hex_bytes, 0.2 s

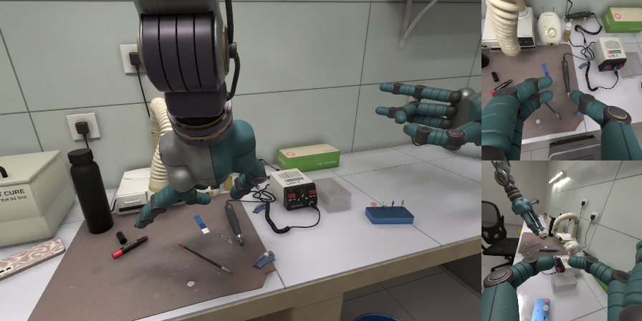R 392 176 632, -99 7 9, 8 -21 97, 28, tips 0 -30 208, 37 164 207, 0 26 210, -37 164 207. L -57 277 493, 0 81 58, 99 -9 13, 42, tips 0 36 231, 37 -34 234, 0 -34 234, -37 -162 207. Camera 1198, -2 38 93, 100 4 0

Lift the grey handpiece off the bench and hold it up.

800800800800800800DE780080080080080080080080080080080080089C8DF96A89F67878AC71800800800800800800800800800800800800
